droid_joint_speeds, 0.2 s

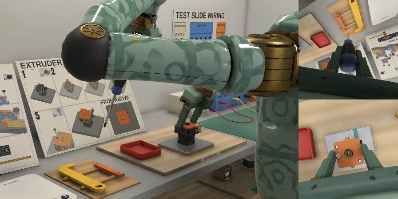R joints 91 27 -93 116 -156 105 57, 484 -73 94, 40 0 -92, 1 -100 0, 57. L joints 101 62 -60 132 -139 132 161, 425 262 291, 38 0 -92, 56 79 24, 29. Torso joints 289. Base. Camera -304 951 450, 66 -71 -22, -73 -69 4

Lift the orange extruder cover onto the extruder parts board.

[0.00, -0.01, 0.01, -0.02, 0.03, 0.00, -0.02, 0.57, 0.00, 0.00, 0.00, 0.00, 0.00, 0.00, 0.00, 1.00, 0.000, 0.000, 0.000, 0.00]
